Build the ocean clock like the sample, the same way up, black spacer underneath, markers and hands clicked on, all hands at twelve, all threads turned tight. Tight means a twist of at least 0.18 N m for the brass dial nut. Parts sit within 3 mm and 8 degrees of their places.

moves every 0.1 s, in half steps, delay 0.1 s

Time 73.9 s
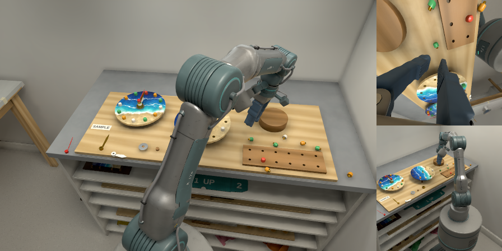C545 R549675423480597490449481416021e506581359

R528536490486416483500
R520544486482430489500
R510540487489460494500
R500528492495486497500
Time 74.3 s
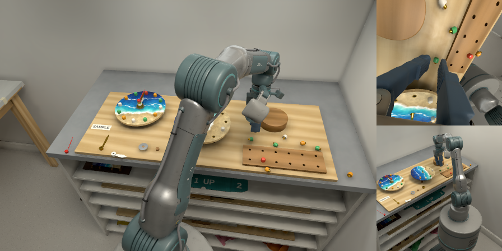C545 R554684421498597475493474404021e505584365

R498512492
hold
hold
hold
R496510493
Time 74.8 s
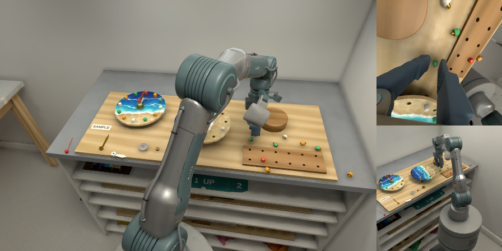C545 R554685421498597474494474404021e505584366

R495522487
R496528484500502500500
R497528488
R498526492
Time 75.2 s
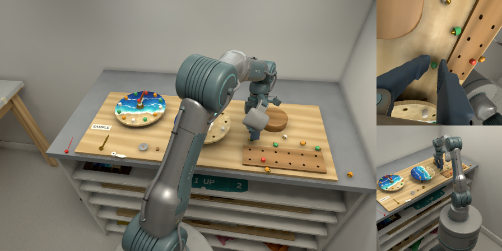C545 R553691418498596474493474404021e506585366

R498520499
R498510499
R498504499502500500491
hold
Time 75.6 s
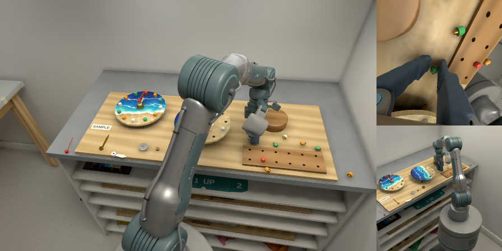C545 R553694418498597474493474404020e506585366

hold
hold
hold
R498502498500500500496
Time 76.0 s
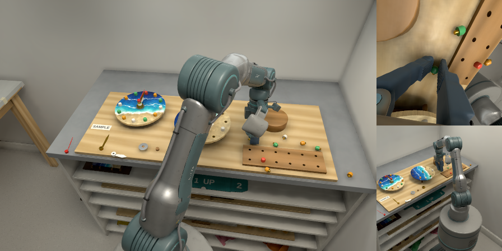C545 R553694418498597475493475404014e506585366

hold
hold
R498484499
R495462497500500498500
R482434500497498488500
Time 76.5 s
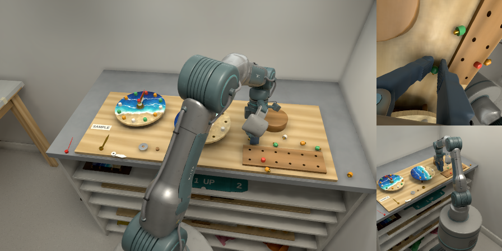C545 R553692418498597475493474404014e505584365

R463420507496496474500
R436420515491494459500
R414428517485490450500
R400442522483488438500
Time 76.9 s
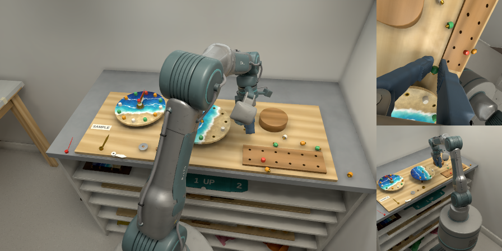C545 R543677420520593470490472405014e490577361

R399452525489484427500
R395460527499478417500
R393464530509470414500
R391470535521460416500
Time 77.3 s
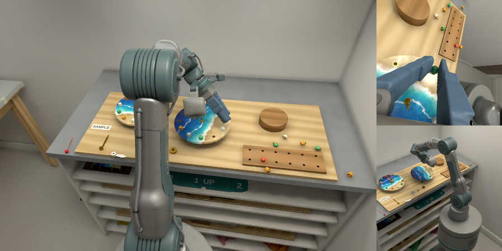C545 R521667426570566472487474404014e470576362

R389478539528450423500
R385490538534442435500
R385502538533440449500
R405522530525448464500
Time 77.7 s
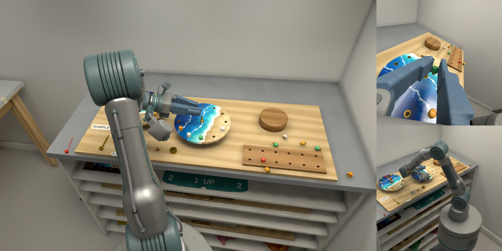C545 R496664434597521515516496401014e452580366

R435540523512460476500
R469540511504478489500
R493530502
R503514497
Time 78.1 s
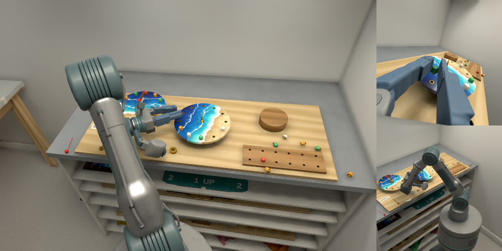C545 R484672438592504539539500408014e444586372

hold
hold
hold
hold
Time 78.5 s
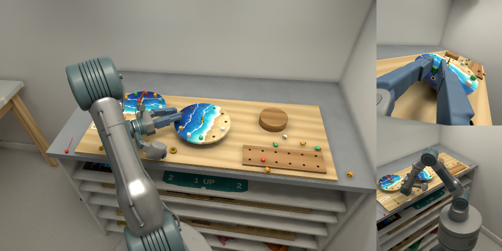C545 R484673438592505539539500408014e444586372

hold
R503498497
hold
R503498497
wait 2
R500506496
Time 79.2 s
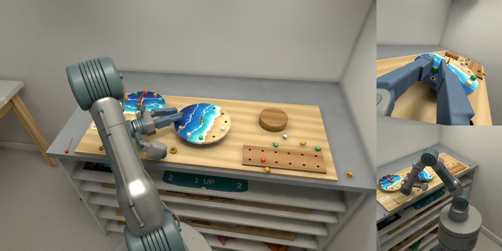C545 R485673438592505539539500408014e444586372

R501514494
R502516496
R503510497
R503506497
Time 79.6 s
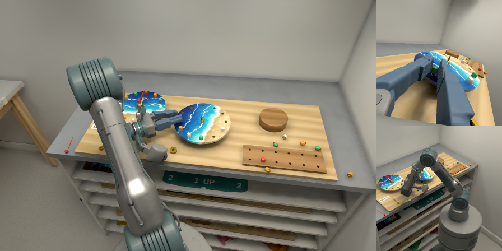C545 R485676437592504539539500408014e443588374

hold
R501502498
hold
R501498498
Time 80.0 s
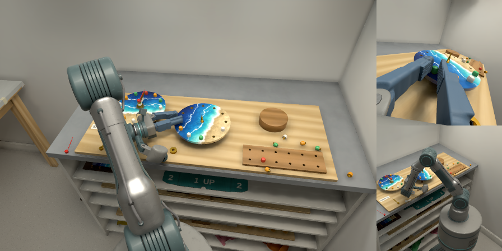C545 R485677437592504539539500408014e442588375

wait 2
R501496498
R501496498502500501510
R501496498502500501507
hold
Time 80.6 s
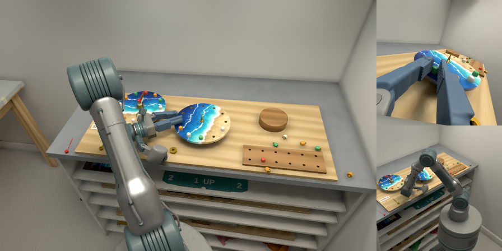C545 R485677437592504539539500408019e442588375

hold
R502494496
R505480493
R512464488501504503504
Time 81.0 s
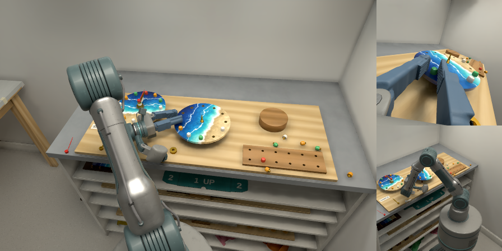C545 R485675437592504539539500408021e443587374

R538456472504522512500
R568458454507542526500
R594470439509560538495
R605482431510572546500
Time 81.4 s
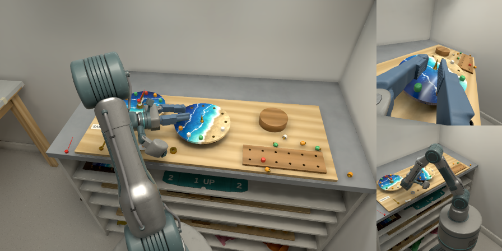C545 R498667429597520513511509401025e453579365

R601494432513576554500
R594500434516576560500
R586504437522576562500
R581506442527574560500
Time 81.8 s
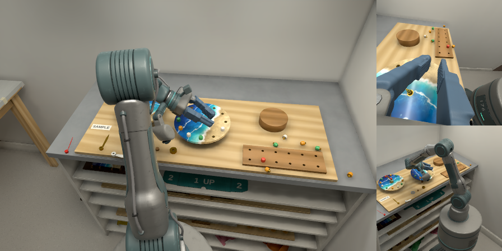C545 R518667415573560467452512413020e471574358

R579508446531572558500
R579510448537570558500
R581512450541570555500
R584514452544572552500
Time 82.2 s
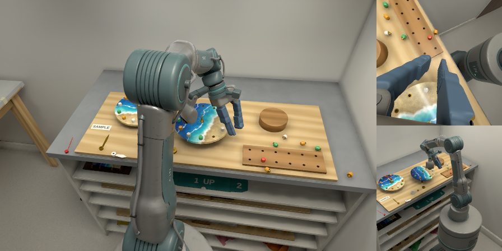C545 R535670405519591463412499452020e487572350

R589520453545570547500
R589526454543566539500
R573538462534556532500
R550546473524542526500
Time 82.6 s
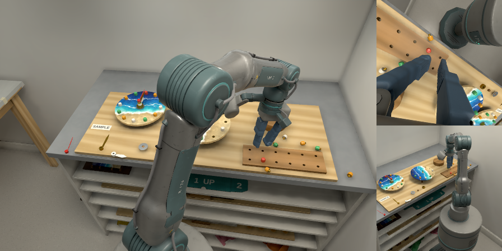C545 R554676396477597493403477495020e503574343

R519542485513522515500
R499528494
R489512498
R496502499500500498500
